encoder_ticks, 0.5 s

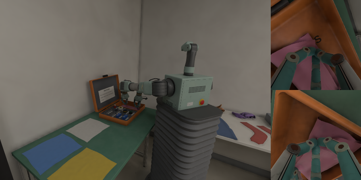R joints 77 -10 -96 53 -133 88 92, 577 119 41, 18 3 -98, -61 79 -9, 0, tips 0 -5 148, 9 6 147, -6 3 148. L joints 80 22 -99 44 -102 69 -50, 702 212 42, 22 -16 -96, 59 -76 27, 0, tips 0 4 147, 8 -3 148, -7 -4 149. Torso joints 436. Base. Camera -601 677 622, 87 -39 -28, -40 -92 4
2927,1932,961,2650,533,3052,3100,0,0,-5,148,9,6,147,-6,3,148,2958,2296,925,2549,883,2834,1482,0,0,4,147,8,-3,148,-7,-4,149,436,0,0,2048

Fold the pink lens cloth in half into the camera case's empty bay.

2924,1931,957,2640,533,3049,3093,3,0,9,140,-7,-4,137,10,-6,137,2949,2278,931,2514,893,2832,1461,6,0,-9,140,-10,5,137,12,7,137,436,0,0,2048
